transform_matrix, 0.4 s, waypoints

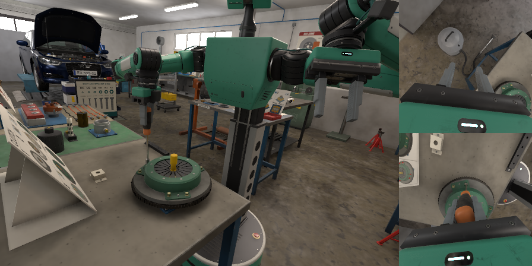R 533 -89 237, 0 -2 -100, -93 -36 0, 29. L 502 456 384, 43 21 -88, 42 -91 0, 45. Base. Camera 949 489 445, -74 -59 -33, -64 76 9
right matrix: 0.359 -0.933 0.004 0.533 -0.933 -0.359 -0.015 -0.089 0.016 0.001 -1.000 0.237; gripper: 0.029
left matrix: 0.795 0.424 0.433 0.502 0.370 -0.906 0.207 0.456 0.480 -0.004 -0.877 0.384; gripper: 0.045
base: 0.000 0.000 0.000

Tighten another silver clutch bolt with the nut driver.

right matrix: 0.369 -0.929 0.010 0.534 -0.929 -0.369 -0.006 -0.090 0.009 -0.007 -1.000 0.240; gripper: 0.000
